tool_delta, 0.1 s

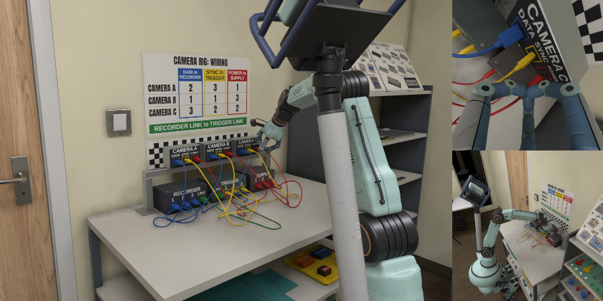R 147 271 1371, -35 81 47, 46 -29 84, 1, tips 0 -9 134, 6 3 130, -8 6 134. Base. Camera 1296, 0 20 98, 100 0 0

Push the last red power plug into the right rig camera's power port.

R500500503500500500499t500505497i499499500m505495496
